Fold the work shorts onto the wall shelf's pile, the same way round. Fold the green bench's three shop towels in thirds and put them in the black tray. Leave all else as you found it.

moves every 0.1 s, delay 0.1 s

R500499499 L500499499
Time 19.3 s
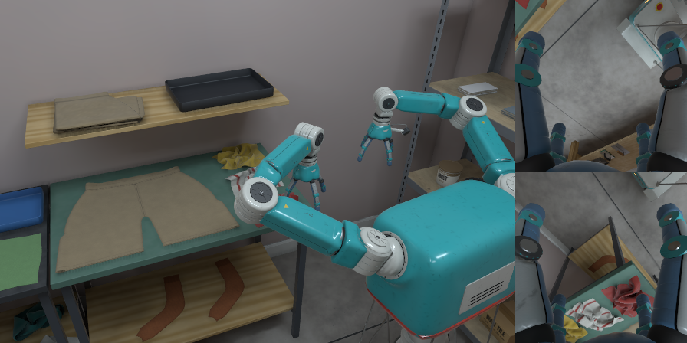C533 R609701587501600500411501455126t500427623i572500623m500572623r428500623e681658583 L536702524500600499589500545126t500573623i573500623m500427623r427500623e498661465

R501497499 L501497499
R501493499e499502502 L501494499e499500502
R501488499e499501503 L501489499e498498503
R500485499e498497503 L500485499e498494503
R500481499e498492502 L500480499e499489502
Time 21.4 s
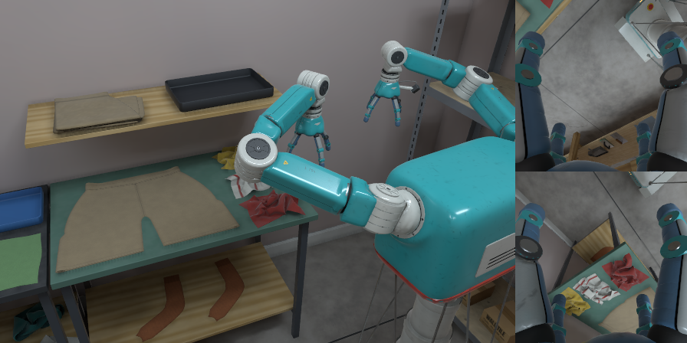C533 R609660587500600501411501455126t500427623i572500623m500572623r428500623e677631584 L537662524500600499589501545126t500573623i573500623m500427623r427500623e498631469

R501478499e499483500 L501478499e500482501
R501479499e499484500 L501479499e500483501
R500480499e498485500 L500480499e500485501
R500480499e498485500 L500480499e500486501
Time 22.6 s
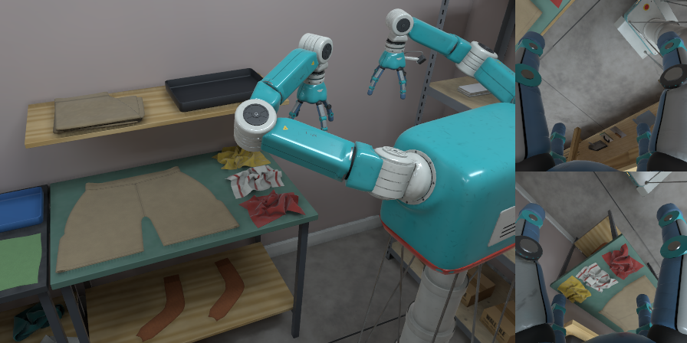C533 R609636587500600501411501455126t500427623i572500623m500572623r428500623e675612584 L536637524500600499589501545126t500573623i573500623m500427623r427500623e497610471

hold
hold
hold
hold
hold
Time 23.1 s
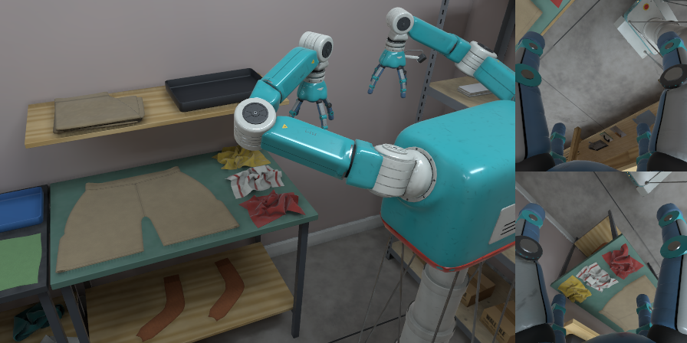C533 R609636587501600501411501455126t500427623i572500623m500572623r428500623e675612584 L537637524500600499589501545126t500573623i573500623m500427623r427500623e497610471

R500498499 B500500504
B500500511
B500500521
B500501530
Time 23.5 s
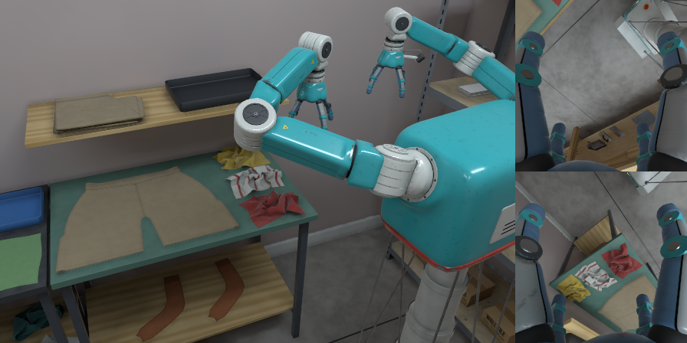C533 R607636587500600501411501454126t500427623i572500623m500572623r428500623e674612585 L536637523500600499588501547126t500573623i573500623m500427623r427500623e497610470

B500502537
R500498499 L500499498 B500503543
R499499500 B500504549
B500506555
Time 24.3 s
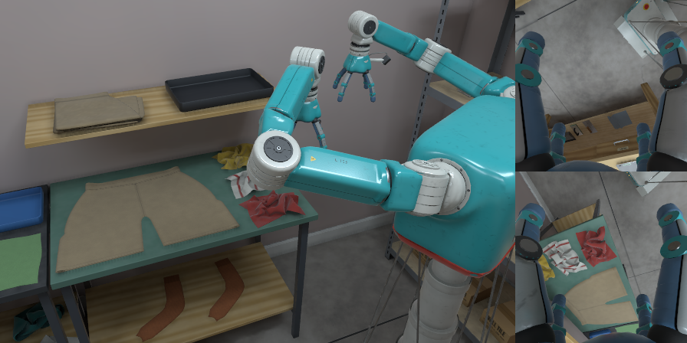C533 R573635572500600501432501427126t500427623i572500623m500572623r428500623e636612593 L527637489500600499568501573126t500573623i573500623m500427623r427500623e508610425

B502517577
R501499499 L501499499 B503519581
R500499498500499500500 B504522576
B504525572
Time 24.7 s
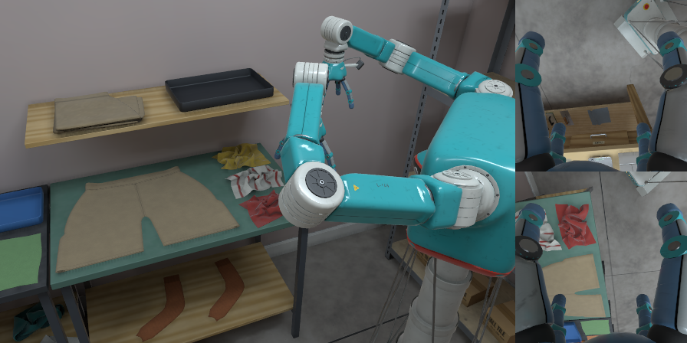C533 R553635557500600501450501414126t500427623i572500623m500572623r428500623e614612592 L527637466500600499550501586126t500573623i573500623m500427623r427500623e521610403

B503527570
B503530568
B503533568
B503536561
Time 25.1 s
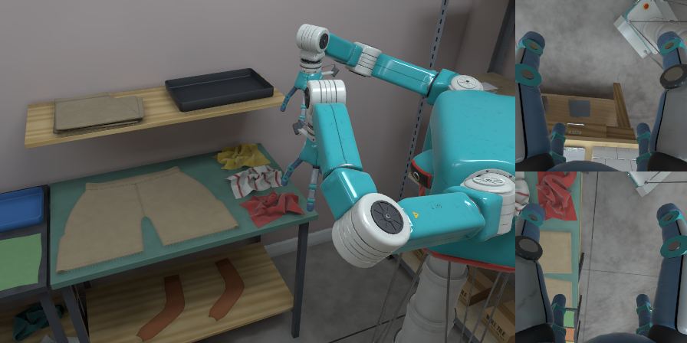C533 R535635536500600501474501404126t500427623i572500623m500572623r428500623e585612585 L532637441501600499527501596126t500573623i573500623m500427623r427500623e542610379

L499499500 B502539551
B501541547
B501544543
B501546537
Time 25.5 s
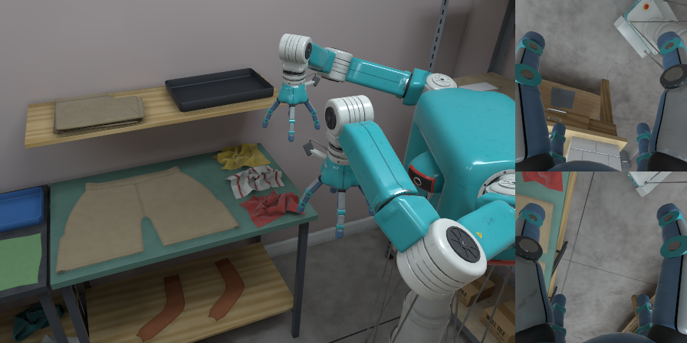C533 R522635514500600501497501400126t500427623i572500623m500572623r428500623e556612570 L541637421501600499504501600126t500573623i573500623m500427623r427500623e569610360

B500548530
B500550522
R501498502500501500500 B499552518
R502498500 B499553509
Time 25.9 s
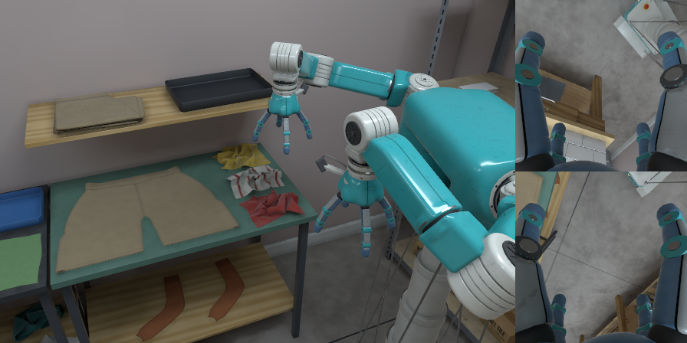C533 R516636501500600501508501400126t500427623i572500623m500572623r428500623e545612563 L547637411501600499492501600126t500573623i573500623m500427623r427500623e580610355

R501499501 L500499500 B498554505
B497555500
B497556495
B500555499
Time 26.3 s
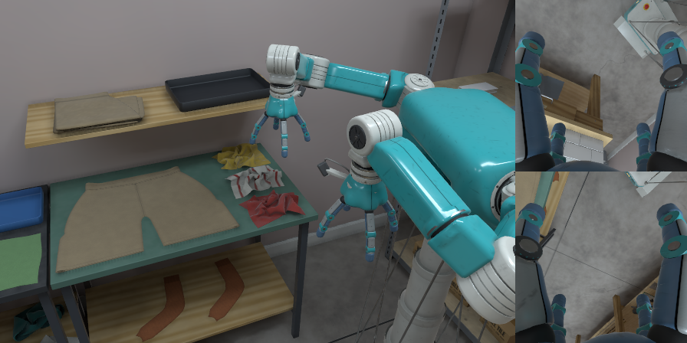C533 R515636499500600501509501400126t500427623i572500623m500572623r428500623e541612560 L546637409501600500491501600126t500573623i573500623m500427623r427500623e583610354

B506555499
B512556486
B518556481
L499499503 B523555479
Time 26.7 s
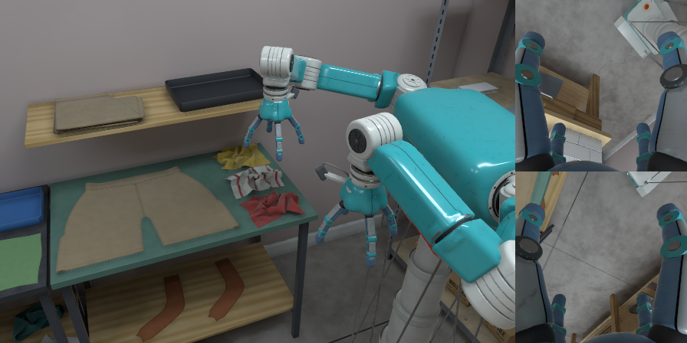C533 R509636494500600501513501401126t500427623i572500623m500572623r428500623e534612557 L544637405501600500487500599126t500573623i573500623m500427623r427500623e583610352

R502498501 B529555478
B534554478
B539553478
B544552478
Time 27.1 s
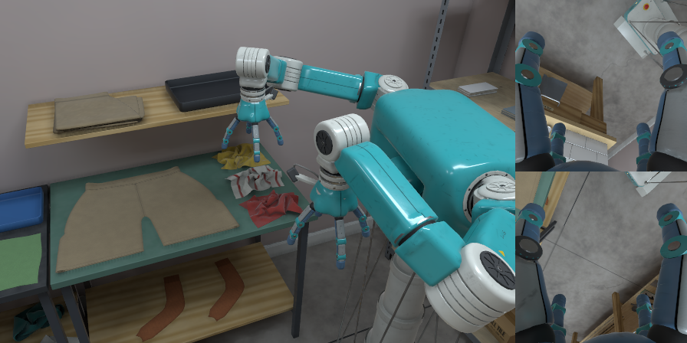C533 R494635492500600501513501401126t500427623i572500623m500572623r428500623e520612555 L529637404501600500487501599126t500573623i573500623m500427623r427500623e569610350

L499499500 B549551477
B553550477
B556549477
B560548477
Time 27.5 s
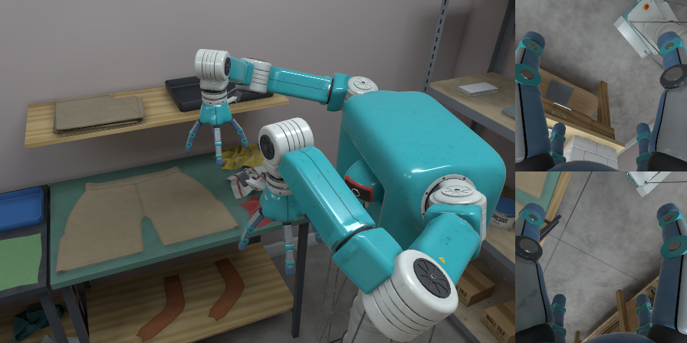C533 R467635489500600501513501401126t500427623i572500623m500572623r428500623e491612551 L502637400501600500487501599126t500573623i573500623m500427623r427500623e540610346

B562547477
B566546477
B568545478
B569543477
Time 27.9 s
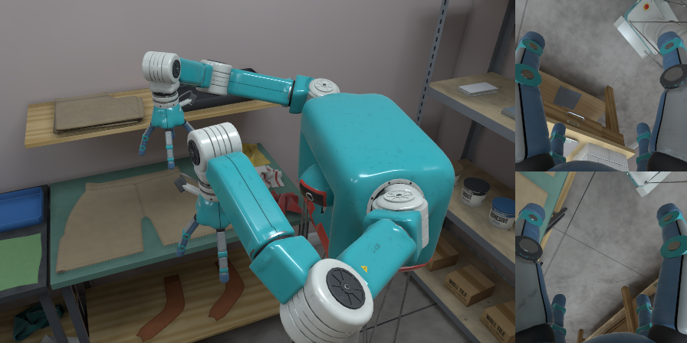C533 R442635485500600501513501401126t500427623i572500623m500572623r428500623e469612548 L477637397501600499486501599126t500573623i573500623m500427623r427500623e519610343

R500499501 B569542477
L503498501 B572541477
B571539477
R500499500 B570538477
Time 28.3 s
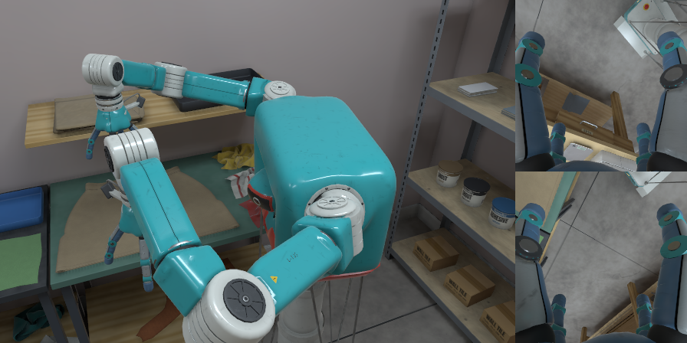C533 R406636481500600501513501401126t500427623i572500623m500572623r428500623e430612543 L441637392501600500486501599126t500573623i573500623m500427623r427500623e479610338

B570537477
B568536477
B565535477
B564533477
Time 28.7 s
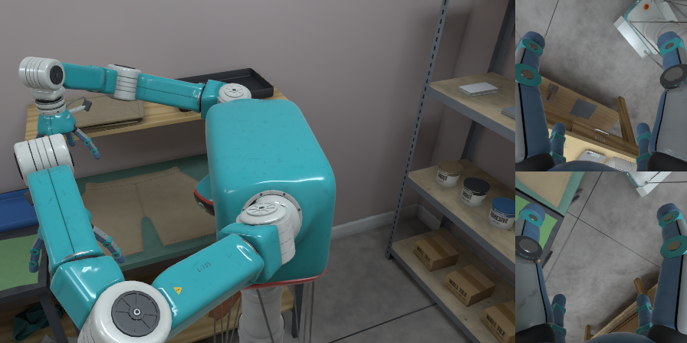C533 R379636477500600501513501401126t500427623i572500623m500572623r428500623e407612539 L414637389501600500486501599126t500573623i573500623m500427623r427500623e456610335

B562532477
B557531477
B554530477
B550529477
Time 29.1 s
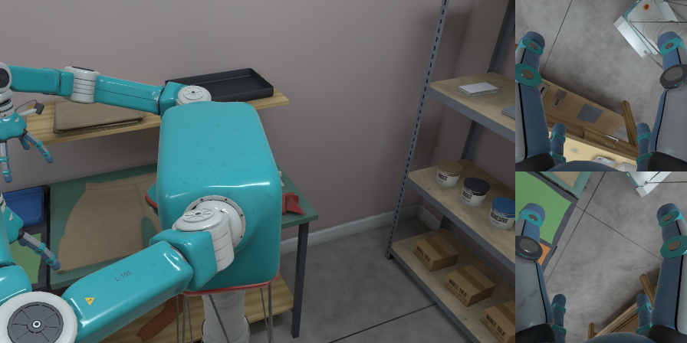C533 R352636473500600501514501401126t500427623i572500623m500572623r428500623e379612536 L387637385501600500486501599126t500573623i573500623m500427623r427500623e429610331

B545529477
B540528477
B535527476
B530527476
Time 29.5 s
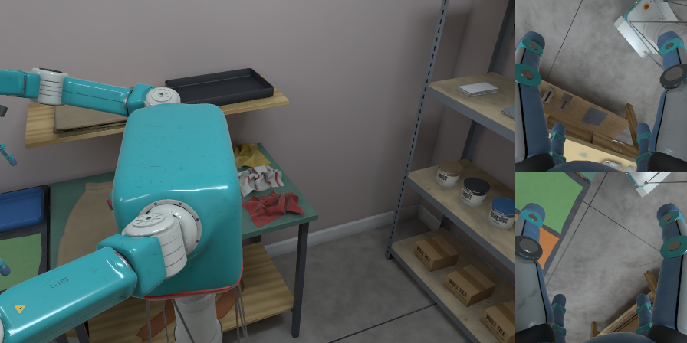C533 R330636470500600501514501401126t500427623i572500623m500572623r428500623e354612532 L366637382501600500486501599126t500573623i573500623m500427623r427500623e404610328

B524526476
B518526476
R503498501 L503498501 B513526476
B507526476
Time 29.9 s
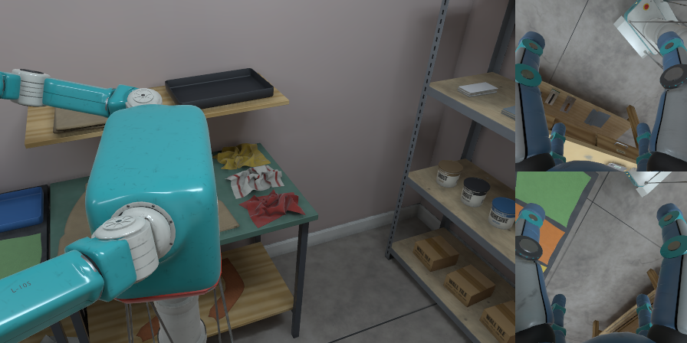C533 R321636469500600501514501401126t500427623i572500623m500572623r428500623e346612531 L357637381501600500486501599126t500573623i573500623m500427623r427500623e396610327

hold
B497525476
B495524485
B495523484
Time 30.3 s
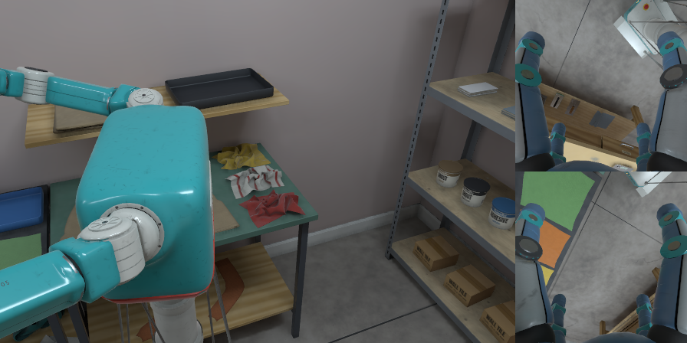C533 R321636475500600501508501400126t500427623i572500623m500572623r428500623e347612535 L352637385501600499491501600126t500573623i573500623m500427623r427500623e387610328

B496522480
B496521472
B495520461
B495519458
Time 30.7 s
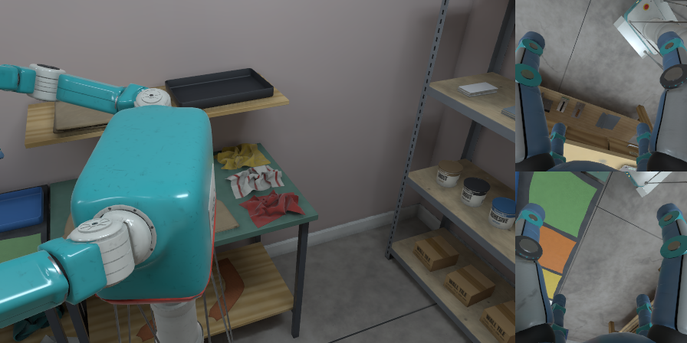C533 R324636485500600501498501400126t500427623i572500623m500572623r428500623e357612543 L345637392501600499501501600126t500573623i573500623m500427623r427500623e375610333

B496517456
R500499500 B496515448
L499499501 B496513439
B496511435
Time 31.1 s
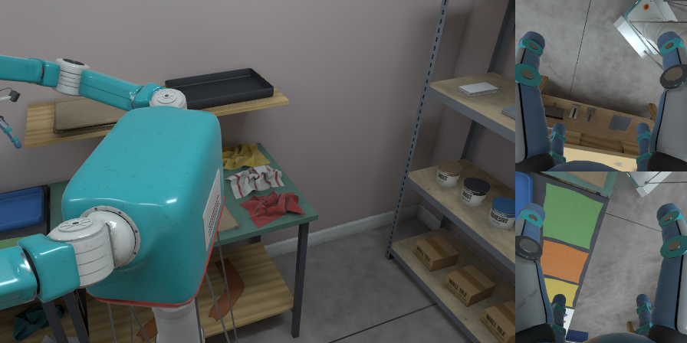C533 R329636498500600501485501401126t500427623i572500623m500572623r428500623e367612550 L338637403501600499515500599126t500573623i573500623m500427623r427500623e363610339

B497509434
B497506430
B498504424
R501499501 L500499501 B498501420
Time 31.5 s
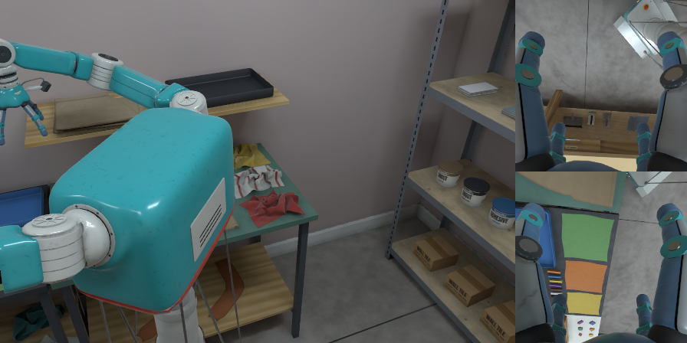C533 R343635520500600501463501407126t500427623i572500623m500572623r428500623e394612563 L330637426501600499537500593126t500573623i573500623m500427623r427500623e336610360

R501499502 B499499419
L501499500 B500495418
B501492417
B501490417
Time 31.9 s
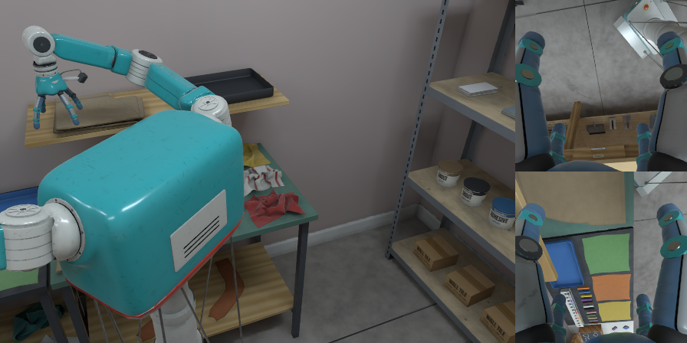C533 R359635538500600501444501417126t500427623i572500623m500572623r428500623e415612568 L326637448500600499556501583126t500573623i573500623m500427623r427500623e320610379

B502487417
B502485420
B501481427
L500499500 B499478434
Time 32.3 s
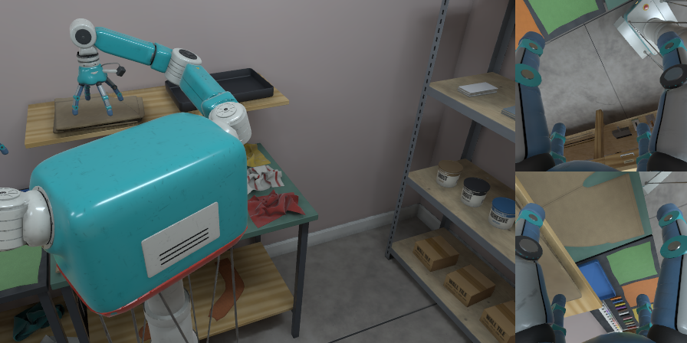C533 R385636557500600501422501437126t500427623i572500623m500572623r428500623e450612568 L327637481500600499578501563126t500573623i573500623m500427623r427500623e300610420

B498476434
B498473435
R501499501 B498470437
B498468442
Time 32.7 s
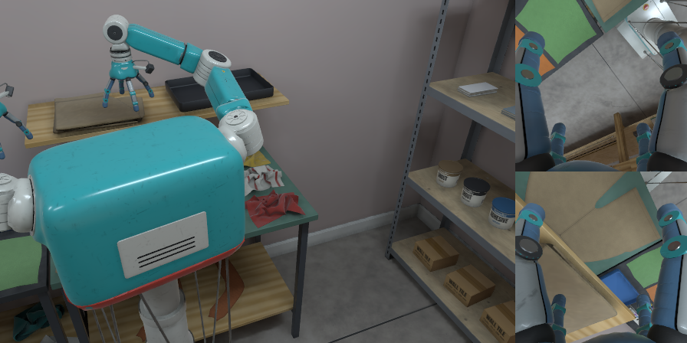C533 R403635564501600501412501453126t500427623i572500623m500572623r428500623e467612565 L333637500500600499588501548126t500573623i573500623m500427623r427500623e295610442

B497465449
B497463458
B497460460
B497459463
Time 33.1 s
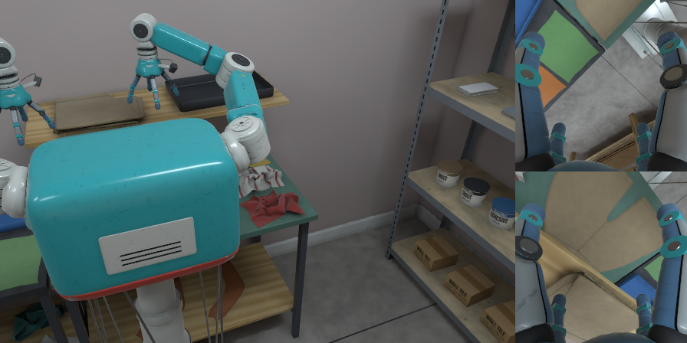C533 R420635569501600500405501468126t500427623i572500623m500572623r428500623e484612558 L340637518500600499595501532126t500573623i573500623m500427623r427500623e294610468

B497457467
B498456465
L501498496 B499455466
B500453479
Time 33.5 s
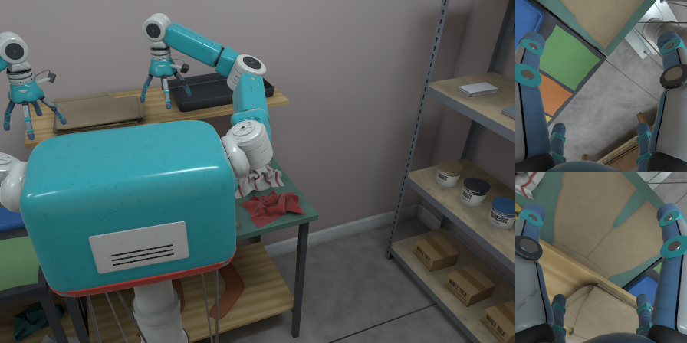C533 R431635569501600501403501477126t500427623i572500623m500572623r428500623e494612551 L346637525500600499597501523126t500573623i573500623m500427623r427500623e295610483

B501453487
L498499497
hold
hold
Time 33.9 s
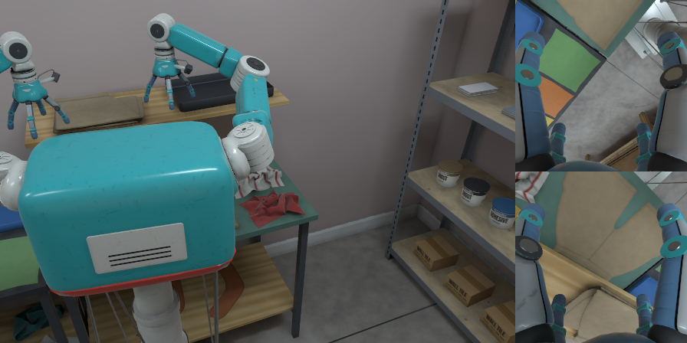C533 R431636568501600500402501478126t500427623i572500623m500572623r428500623e495612550 L346637525500600499598501522126t500573623i573500623m500427623r427500623e295610483

hold
R499499499
hold
hold
